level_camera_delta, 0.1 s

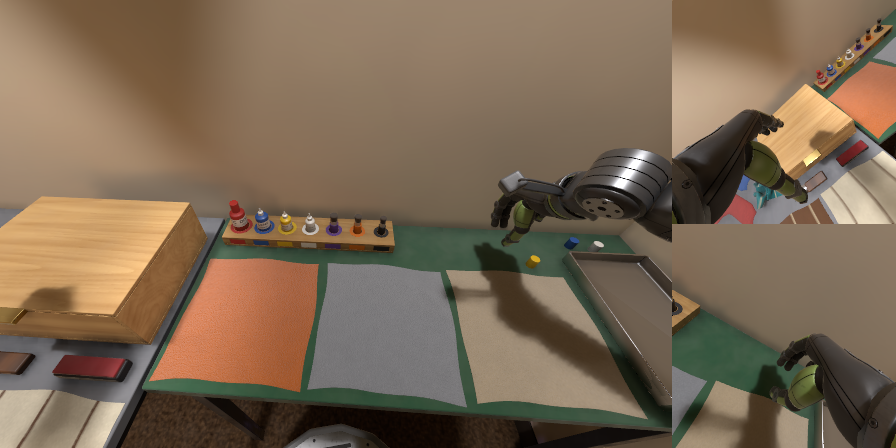R 327 380 363, -1 100 2, 16 -2 99, 33, tips 15 23 125, 24 70 125, 6 71 126, -10 40 66, -22 39 60. L -487 182 151, 0 100 -1, -21 -1 -98, 96, tips 15 12 123, 21 -106 124, 4 -106 125, -13 -107 122, -28 -104 102. Base. Head -8 45. Camera 495, 0 71 71, 100 0 0

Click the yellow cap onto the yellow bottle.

R540501494500504500499t500500500i500500500m500500500r500500500l500500500 L500500500500500500500 B500500500 E500500
